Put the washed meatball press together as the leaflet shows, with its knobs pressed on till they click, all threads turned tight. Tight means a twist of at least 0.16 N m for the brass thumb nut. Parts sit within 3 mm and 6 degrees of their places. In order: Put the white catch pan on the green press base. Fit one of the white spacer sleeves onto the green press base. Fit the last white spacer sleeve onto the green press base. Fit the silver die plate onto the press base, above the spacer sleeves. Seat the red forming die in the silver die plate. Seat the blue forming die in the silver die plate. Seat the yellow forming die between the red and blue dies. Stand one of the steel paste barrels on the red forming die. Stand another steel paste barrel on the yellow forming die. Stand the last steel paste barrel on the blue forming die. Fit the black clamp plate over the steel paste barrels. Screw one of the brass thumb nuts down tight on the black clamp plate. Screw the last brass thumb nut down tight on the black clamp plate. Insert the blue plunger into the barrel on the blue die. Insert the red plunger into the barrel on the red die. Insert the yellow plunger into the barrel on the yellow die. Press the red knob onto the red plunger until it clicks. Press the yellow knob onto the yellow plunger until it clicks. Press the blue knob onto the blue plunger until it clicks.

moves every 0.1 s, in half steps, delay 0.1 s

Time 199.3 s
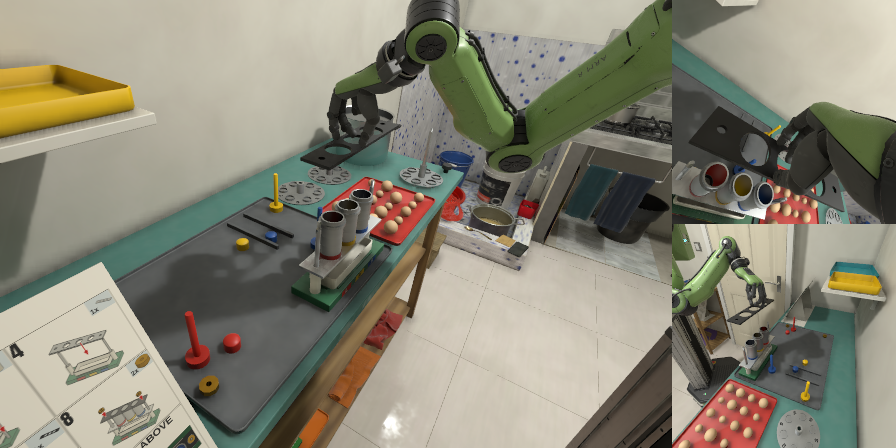C533 R513553403504598519426491566025t511527623i524578627m505555619r490542556e585550402

R500546500e504544502
R500552500e507546500
R500550500e506546501
R499544498e503544501
R501538497e500542500
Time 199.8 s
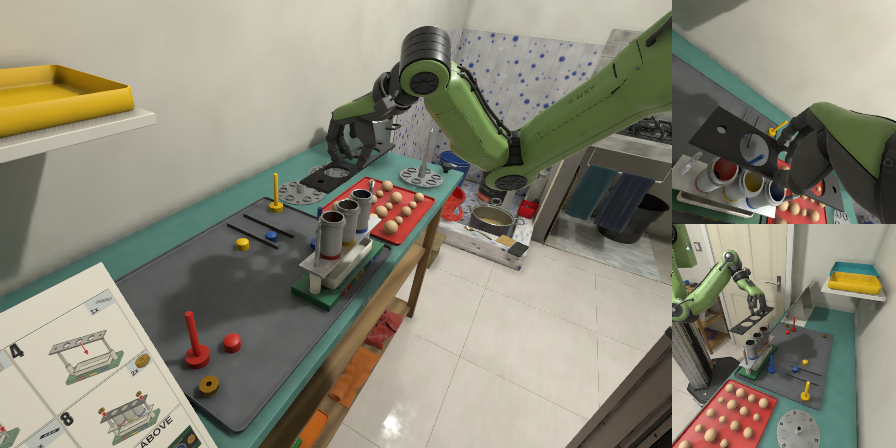C533 R513566403504598518426491566025t511527623i524578627m505555619r490542556e586563402

R501538497e498542501
R500536500e496542501
R500526500e491538501
hold
hold
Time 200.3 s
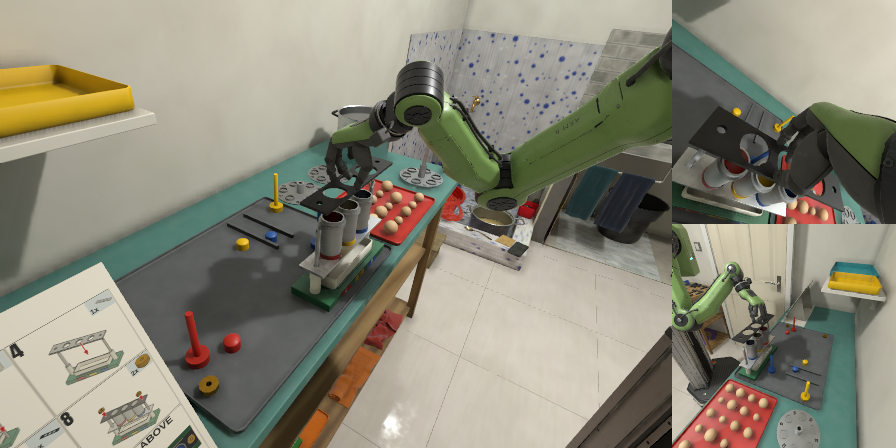C533 R513575403505598519426491566025t511527623i524578627m505555619r490542556e585571402

hold
hold
R500502500
R500504500
R500518500500498500500
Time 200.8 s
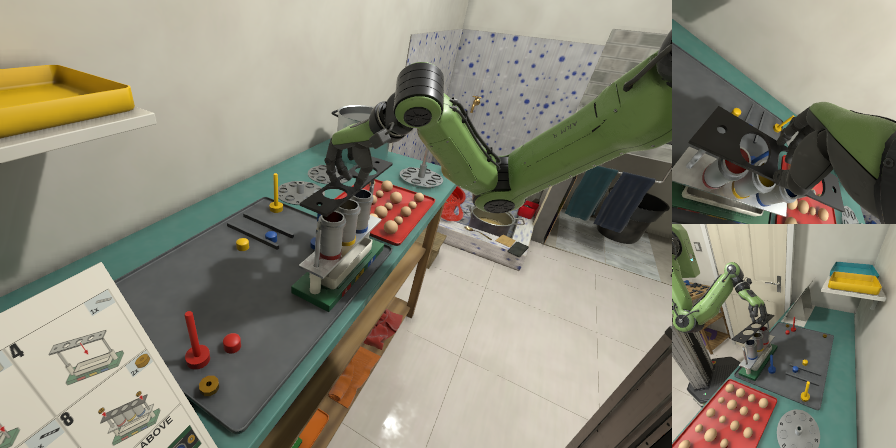C533 R513575403504598519426491566025t511527623i524578627m505555619r490542556e585572402

R500530500
R500534500499498503500
R500528500499498503500
R500516500
R500506500
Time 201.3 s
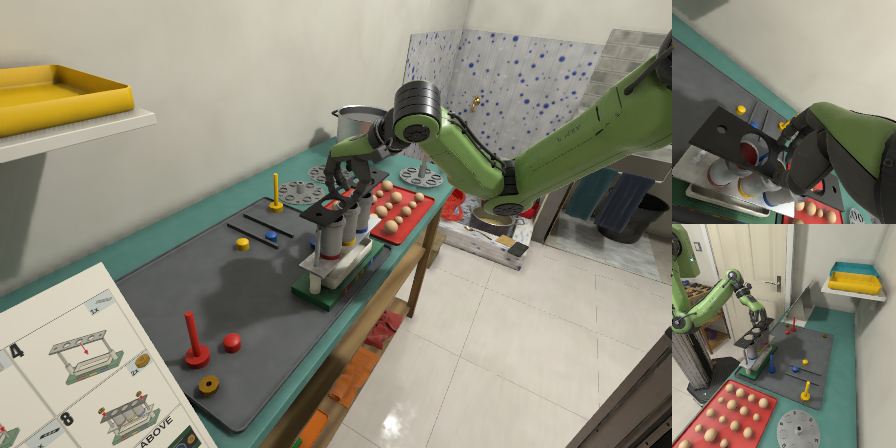C533 R513581403503598518425490565025t511527623i524578627m505555619r490542556e589573402

R499500498500500500500
hold
R500500500
R500504500
R500510500
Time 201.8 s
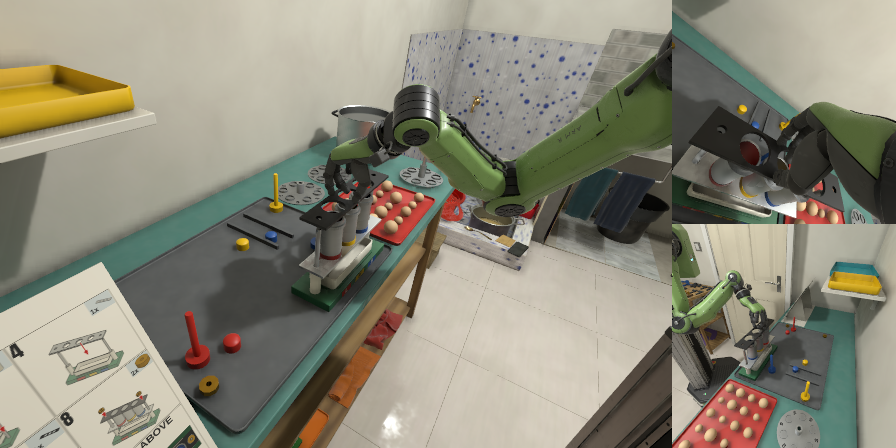C533 R513582403503598518425491565025t511527623i524578627m505555619r490542556e590573401

R500512500
R500512500498500501500
R502512499
R502512499
R500510500
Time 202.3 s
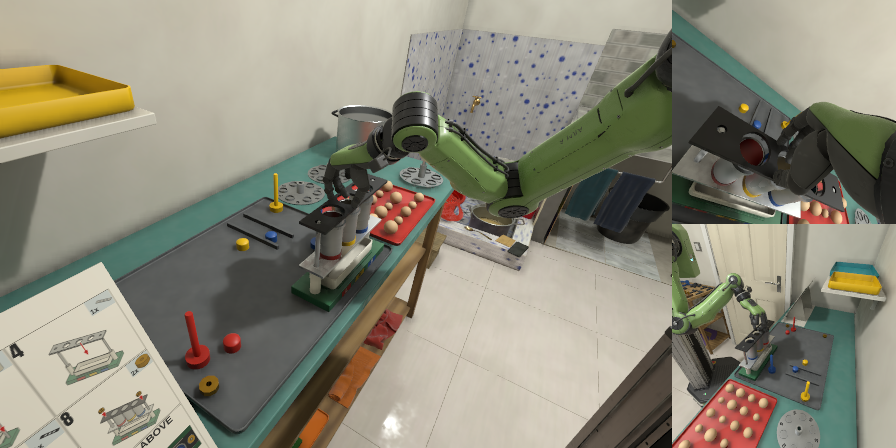C533 R513585403503599517425491565025t511527623i524578627m505555619r490542556e592574401

R500510500
R500512500498500501500
R500512500
R500512500
hold
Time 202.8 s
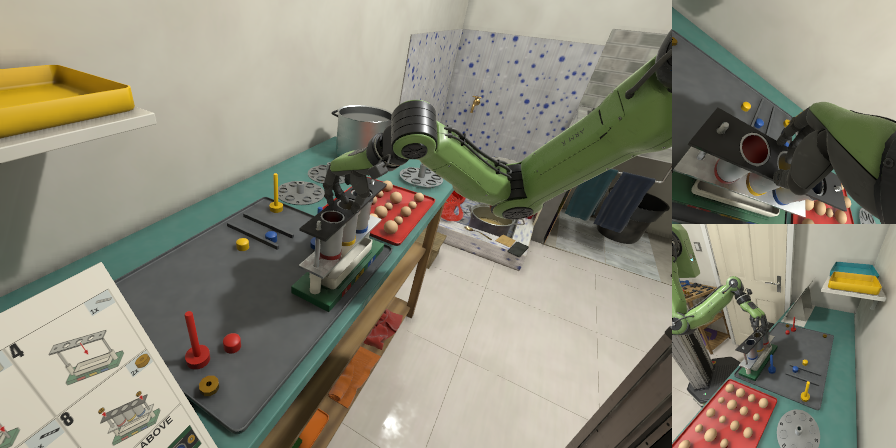C533 R513588403502599516425491565025t511527623i524578627m505555619r490542556e594574401

hold
hold
hold
R498500501
hold
